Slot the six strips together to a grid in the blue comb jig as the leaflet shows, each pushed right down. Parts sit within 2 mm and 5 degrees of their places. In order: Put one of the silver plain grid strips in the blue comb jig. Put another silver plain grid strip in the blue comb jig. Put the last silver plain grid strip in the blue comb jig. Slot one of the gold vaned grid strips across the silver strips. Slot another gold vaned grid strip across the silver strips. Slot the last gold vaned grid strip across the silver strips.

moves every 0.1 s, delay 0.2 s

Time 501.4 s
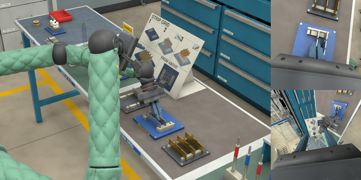C532 R509655542544555571459582461056e475723429 L532754589531581451415500447014e412723688

L495489505
L492480511
L488471518e495487509
L484469527
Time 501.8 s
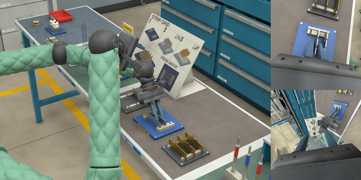C532 R509655542544555571459582461056e475723429 L532753589531581451415500447016e411723689

L481475536
L480484543
L480492547
L480498548
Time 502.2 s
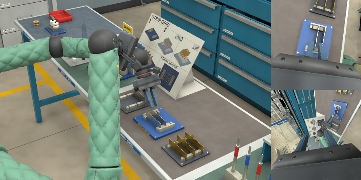C532 R509655542544555571459582461056e475723429 L526742600531581451415500447016e405717697

L480500547
L481500546
L482501544
L486505533
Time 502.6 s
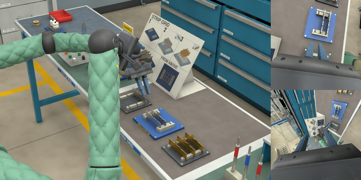C532 R509655542544555571459582461056e475724429 L518740620531581451415500447016e393718709

L492509519
L496508507
hold
hold
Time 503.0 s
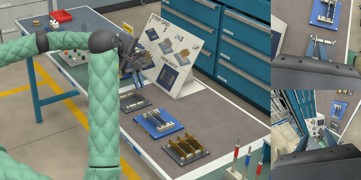C532 R509655542544555571459582461056e475724429 L512743635531581450415500447016e383721717

hold
L498504501
L498510501
L499516500
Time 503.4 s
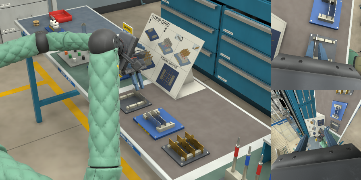C532 R509655542544555571459582461056e475724429 L512744635531581451415500447016e383722717

L499519500
L498516500e502509497
L498511500e502507497
L498505500e503504497
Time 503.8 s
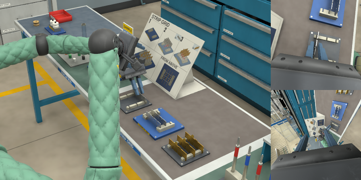C532 R509655542544555571459582461056e475724429 L512752635531581451415500447016e382725717

hold
hold
hold
L499498500500500500484
hold
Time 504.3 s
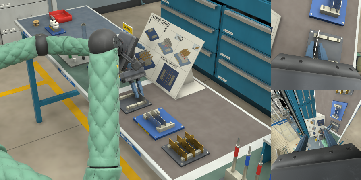C532 R509655542544555571459582461056e474723428 L512754635531581451415500447016e382726717

hold
hold
L499497501
L499492501
L499483499
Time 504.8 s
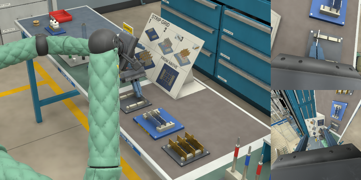C532 R509655542544555571459582461056e474723428 L512754635531581451415500447002e382726717

L503472492
L509464483
L517472470
L523486461
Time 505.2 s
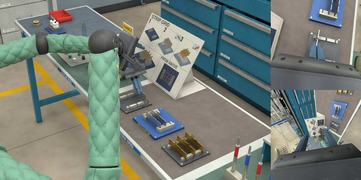C532 R509655542544555571459582461056e474723428 L513748634531581450415500447002e383723716

L526494455
L526496454
L525497456
L525497455
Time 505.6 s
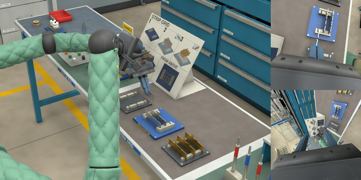C532 R509655542544555571459582461056e474723428 L522741618530582451415500447002e397718706

L524499457
L521501462
L514506475
L505510489
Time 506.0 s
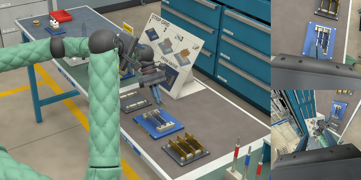C532 R509655542544555571459582461056e475723429 L533741599530582451415500447002e410717691

L500507499499500499500
hold
hold
hold
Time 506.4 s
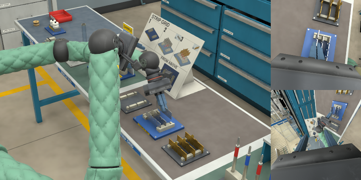C532 R509655542544555571459582461056e475723429 L538745592531581450415500447002e414718686

hold
hold
L499502500
L498506500
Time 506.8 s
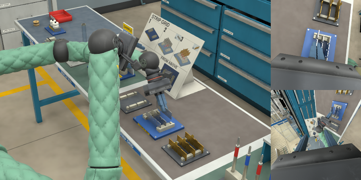C532 R509655542544555571459582461056e475723429 L538745592531581450415500447002e414718686

L498509500
L499511500
L499511500
L498510500
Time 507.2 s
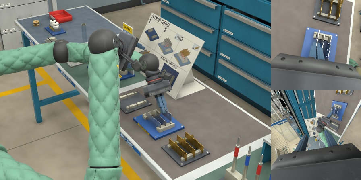C532 R509655542544555571459582461056e475723429 L538747592531581450415500447002e414720686

L498509500
L499508500
L499504500
hold
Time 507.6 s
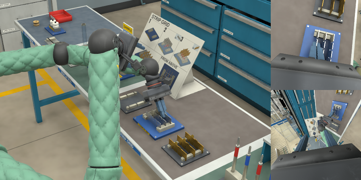C532 R509655542544555571459582461056e475723429 L538753592531581450415500447002e413723686

hold
hold
L499501501500500500514
hold
hold
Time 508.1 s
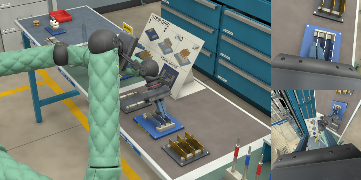C532 R509655542544555571459582461056e475723429 L538753592531581450415500447002e413723686

hold
L498495500
L498489500
L499479499
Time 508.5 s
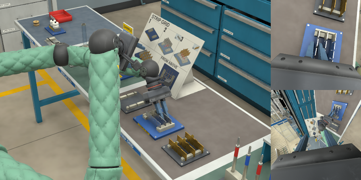C532 R509655542544555571459582461056e475723429 L538754592531581450415500447016e413724686

L500468498
L505466490
L514474477
L521486465499500500500
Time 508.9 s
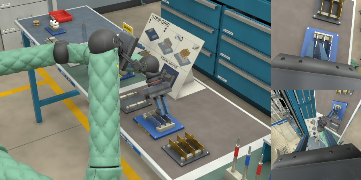C532 R509655542544555571459582461056e475723429 L538747591531581450415500447016e414719685

L525495461
L524500463
L521503466500499498500
L516505473
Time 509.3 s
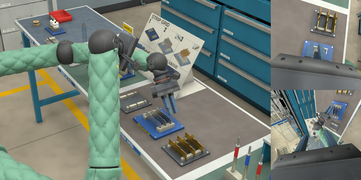C532 R509655542544555571459582461056e475723429 L547740578530581449415499447016e423715672

L509507484
L504505494499500500500
hold
L499499500
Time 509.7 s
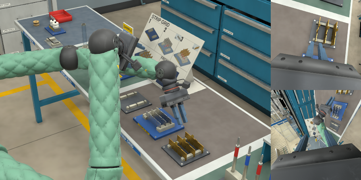C532 R509655542544555571459582461056e475723429 L554743567532580450415500447016e428715660

hold
L498498500
hold
L499499500
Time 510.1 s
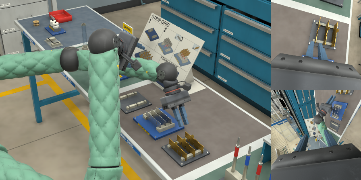C532 R509655542544555571459582461056e475723429 L555744566532580449415500447016e429716659

L501503497
L503509494500500499500
L504514490
L505516488
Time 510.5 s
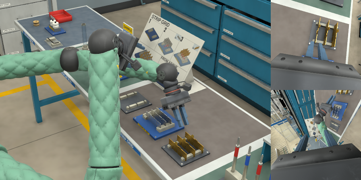C532 R509655542544555571459582461056e475723429 L555744566532580449415500447016e429716658

L505514489
L504511493
L501505496
hold
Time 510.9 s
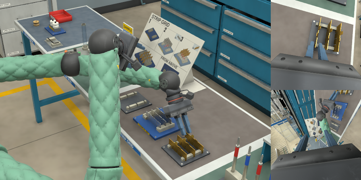C532 R509655542544555571459582461056e475723429 L558752561532580449415500447016e431719653

hold
hold
hold
L499498501500500500484
hold
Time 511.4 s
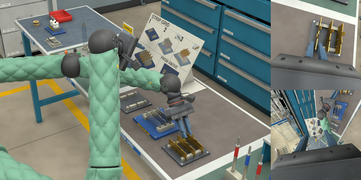C532 R509655542544555571459582461056e475723429 L559753560532580449415500447016e431720652

L498498500
hold
hold
hold
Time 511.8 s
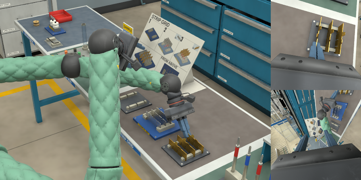C532 R509655542544555571459582461056e475723429 L559753560532580449415500447002e431720652

L499494501
L499488501
L497477501500498500500
L495465503500496500500
L492463506500492499500
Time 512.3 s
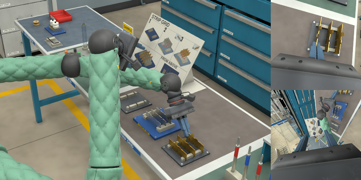C532 R509655542544555571459582461056e475723429 L559752560532580449415500447001e431719652

L487473509500486499500
L485487512500483500500
L484494512500482500500
L484497512500482500500e493487515
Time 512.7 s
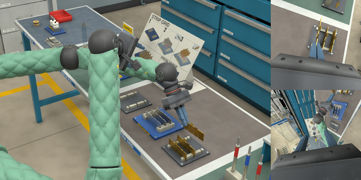C532 R509655542544555571459582461056e475723429 L556739562538580454422501437001e429711658

L484498513500481500500
L484498513500482500500
L483497513500482500500
L482498513500482500500
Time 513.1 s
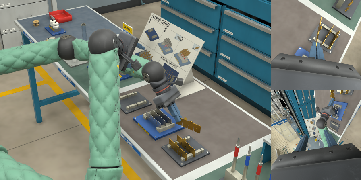C532 R509655542544555571459582461056e475724430 L550738567550580466442501418001e425704667

L483498513500481500500
L483498513500481500500
L483498513500482500500
L483499513500482500500
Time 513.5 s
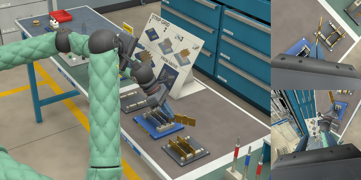C532 R509655542544555571459582461056e475724430 L543738573557580480466501406001e421698673

L482498513500482500500
L482498513500482500500
L482498513500482500500
L482498513500481500500
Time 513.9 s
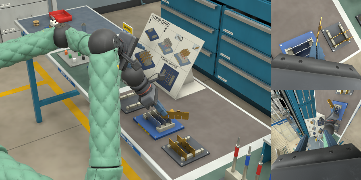C532 R509655542544555571459582461056e475724430 L536738578561579496493501400001e419693676

L482498513500482500500
L482499513500482501500
L481498514500481501500
L482498513501482500500
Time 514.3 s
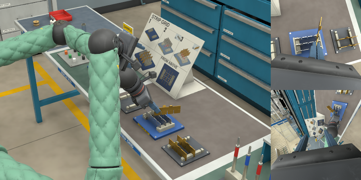C532 R509655542544555571459582461056e475724429 L529738584560579512520500402001e418690677

L482500512501483500500
L485503509500486500500
L490506506500491500500
L494506504500495500500
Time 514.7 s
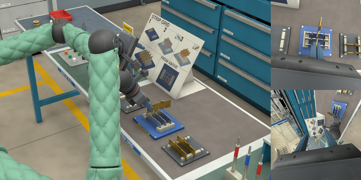C532 R509655542544555571459582461056e475724430 L522738589554580528545501411001e418688677

hold
hold
hold
L499500499
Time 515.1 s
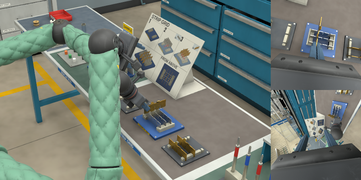C532 R509655542544555571459582461056e475724430 L519741591551580533553501415001e418689676

L499503499
L499506499
L499507500
L499509501
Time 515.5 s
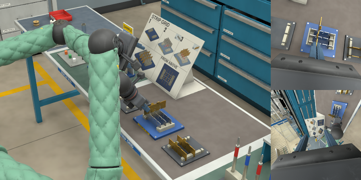C532 R509655542544555571459582461056e475724430 L519742591551580533553501415001e418690676

L498510501
L498510500
L498509500
L499510500
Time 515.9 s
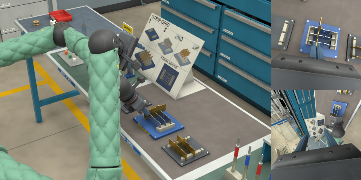C532 R509655542544555571459582461056e475724430 L519747591551580533553501415001e419692676

L499509500
L499507500
L499504500
hold
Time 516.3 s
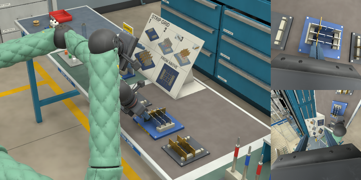C532 R509655542544555571459582461056e475724430 L519752591551580533553501415001e419695676

hold
hold
hold
L499501500500500500515
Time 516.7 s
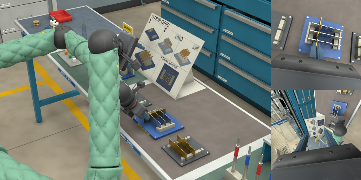C532 R509655542544555571459582461056e475724429 L519752591551580533553501415001e419696676

hold
hold
hold
hold
L498497501
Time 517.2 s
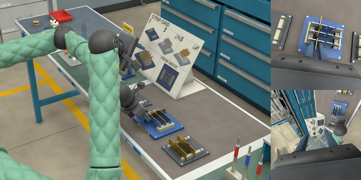C532 R509655542544555571459582461056e475724429 L519753591551580533553501415016e419696676

L497493500
L496488499
L496478497500502500500
L497467495500505500500
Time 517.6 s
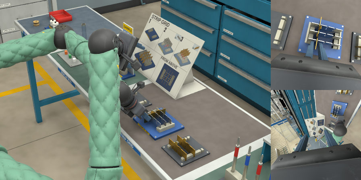C532 R509655542544555571459582461056e475724430 L519752590551580533553501415016e419696676

L500467492500509500500
L505477490500514500500
L509488489500517500500e500500500
L511495489500518500500e500504501
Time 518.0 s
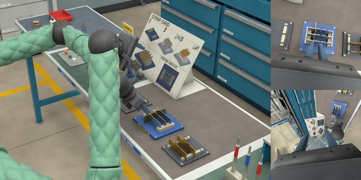C532 R509655542544555571459582461056e475724430 L519740588554580528545501411016e418690677

L511498489499519500500e501509501
L511499489499519500500
L511498490500518499500
L511498489500518499500
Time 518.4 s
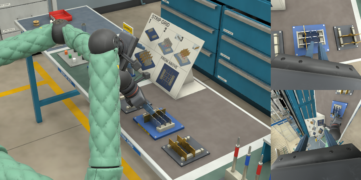C532 R509655542544555571459582461056e475724430 L524739583559580512519501402016e417690678

L510499489499519500500
L510499490499519500500
L511499490500518500500
L510499489500518500500
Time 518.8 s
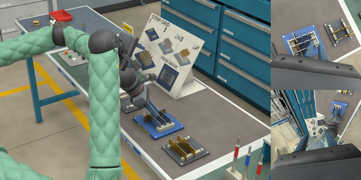C532 R509655542544555571459582461056e475724429 L529739578560580495491500400016e417694679

L510499489499519499500
L509499490499518499500
L509498490500518500500
L509498489500519500500
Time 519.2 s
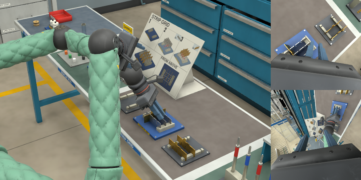C532 R509655542544555571459582461056e475724429 L534739574557580479465500406016e418698679

L509499489499519500500
L509499490500518500500
L508499490500518499500
L508499490500519499500
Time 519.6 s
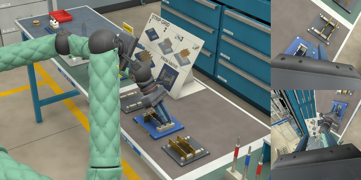C532 R509655542544555571459582461056e475724429 L539740569548580465441500419016e420703676

L508501491500518500500
L509501489499517500500
L508505488499514500500
L507507490500509500500
